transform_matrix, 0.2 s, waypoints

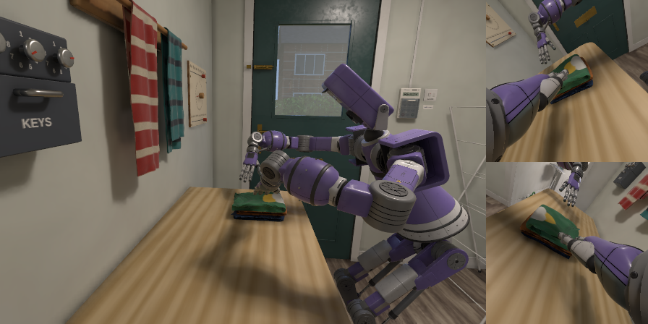R 582 -222 87, 2 7 -100, 19 98 7, 34, tips 68 94 80, 26 138 104, 4 149 106, -18 143 99. L 511 186 97, 2 -7 -100, -19 98 -7, 30, tips 55 -104 75, 27 -143 97, 4 -154 102, -18 -145 97. Base. Camera 555 1020 449, 6 -98 -21, -100 -6 2
right matrix: -0.981 0.194 0.016 0.582 0.194 0.978 0.071 -0.222 -0.002 0.073 -0.997 0.087; gripper: 0.034; thumb: 0.068 0.094 0.080; index: 0.026 0.138 0.104; middle: 0.004 0.149 0.106; ring: -0.018 0.143 0.099
left matrix: -0.982 -0.188 0.018 0.511 -0.188 0.980 -0.071 0.186 -0.004 -0.073 -0.997 0.097; gripper: 0.030; thumb: 0.055 -0.104 0.075; index: 0.027 -0.143 0.097; middle: 0.004 -0.154 0.102; ring: -0.018 -0.145 0.097
base: 0.000 0.000 0.000

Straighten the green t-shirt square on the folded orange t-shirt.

right matrix: -0.981 0.193 0.016 0.582 0.194 0.978 0.071 -0.222 -0.002 0.073 -0.997 0.087; gripper: 0.081; thumb: 0.045 0.010 0.123; index: 0.022 0.109 0.123; middle: 0.004 0.116 0.123; ring: -0.014 0.120 0.116
left matrix: -0.982 -0.187 0.018 0.511 -0.188 0.980 -0.071 0.186 -0.004 -0.073 -0.997 0.097; gripper: 0.029; middle: 0.004 -0.153 0.102; ring: -0.018 -0.144 0.098
